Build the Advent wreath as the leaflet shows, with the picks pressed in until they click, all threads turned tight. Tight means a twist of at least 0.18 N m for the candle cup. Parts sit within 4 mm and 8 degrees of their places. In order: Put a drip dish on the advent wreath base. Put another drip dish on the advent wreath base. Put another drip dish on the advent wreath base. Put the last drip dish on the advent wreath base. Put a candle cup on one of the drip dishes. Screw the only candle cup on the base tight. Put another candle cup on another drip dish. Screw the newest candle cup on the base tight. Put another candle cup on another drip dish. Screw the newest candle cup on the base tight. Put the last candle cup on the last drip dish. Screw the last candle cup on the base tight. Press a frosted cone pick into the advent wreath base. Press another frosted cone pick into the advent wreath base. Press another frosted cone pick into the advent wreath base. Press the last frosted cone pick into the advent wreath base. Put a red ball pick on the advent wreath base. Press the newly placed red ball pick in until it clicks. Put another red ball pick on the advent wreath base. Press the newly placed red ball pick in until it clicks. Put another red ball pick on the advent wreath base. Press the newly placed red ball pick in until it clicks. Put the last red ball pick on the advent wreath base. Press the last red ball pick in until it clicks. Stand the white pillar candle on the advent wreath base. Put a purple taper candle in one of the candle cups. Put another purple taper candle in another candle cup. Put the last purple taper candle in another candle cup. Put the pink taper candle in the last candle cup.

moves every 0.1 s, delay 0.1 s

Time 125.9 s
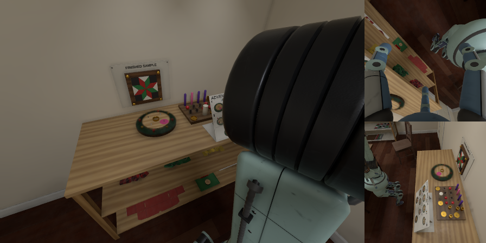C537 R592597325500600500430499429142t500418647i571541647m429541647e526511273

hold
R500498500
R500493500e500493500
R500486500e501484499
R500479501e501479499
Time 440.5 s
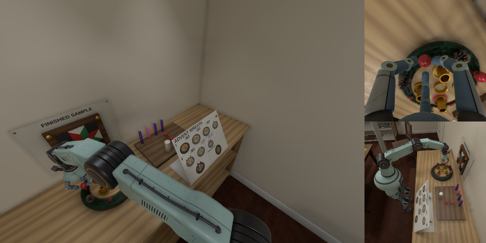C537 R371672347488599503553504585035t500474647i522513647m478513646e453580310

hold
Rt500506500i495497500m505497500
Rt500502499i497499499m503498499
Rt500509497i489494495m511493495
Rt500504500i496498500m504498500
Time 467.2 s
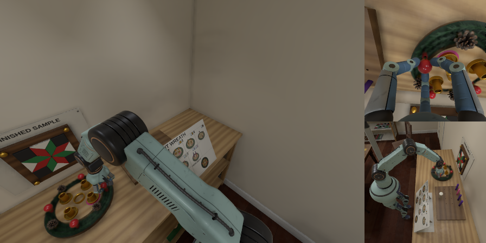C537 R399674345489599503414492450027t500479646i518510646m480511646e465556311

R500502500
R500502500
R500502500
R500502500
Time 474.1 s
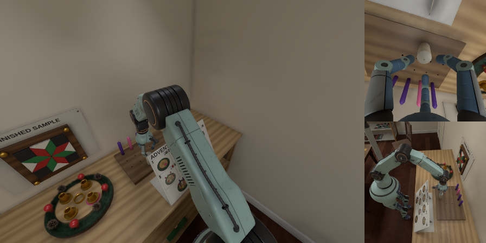C537 R449659391500600500414500450052t500466646i529517647m471517647e490548332

R499503500500500500500
hold
hold
R501506500
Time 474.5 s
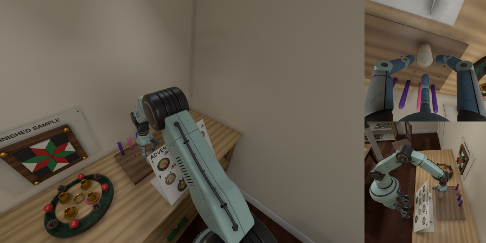C537 R449661391500600500414500450052t500466646i529517647m471517647e490548332

R502513499
R502518499
R501519500
R500517500
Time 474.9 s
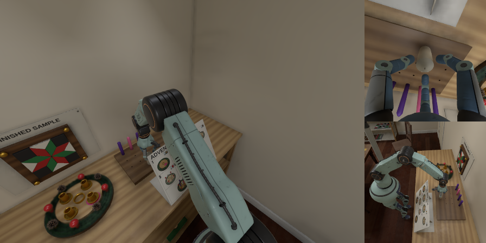C537 R449667391500600500414500450052t500466646i529517647m471517647e489550333

R500512500
R500506500
hold
hold
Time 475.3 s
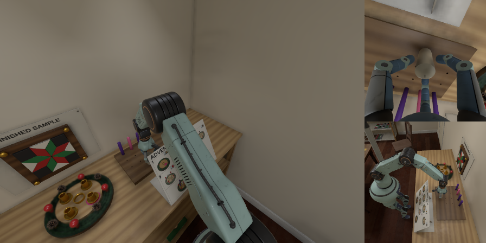C537 R449671391500600500414500450052t500466646i529517647m471517647e488553335

hold
Rt500504500i495497500m504498500
hold
Rt500504500m504498500
Rt500504500i495497500m504497500
Rt500504500i495497500m504497500
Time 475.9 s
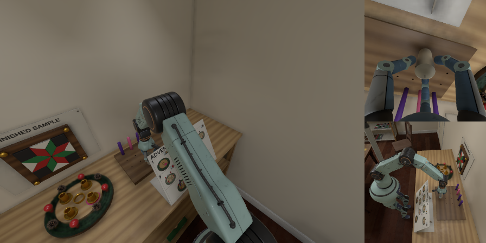C537 R449671391500600500414500450043t500470646i525515647m474515647e488553335

Rt500504500i495497500m504497500
Rt500504500i499499500m502499500
Rt500503499i495497498m505498498
Rt500509496i487492493m513493494
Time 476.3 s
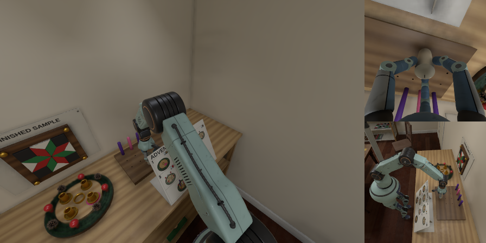C537 R449671391500600500414500450037t500473647i522513647m476513647e488553335

Rt500515494i479488489m520489490
R499495500t500516493i479488488m521488489
R499484499i480489489m520489490
R492473494
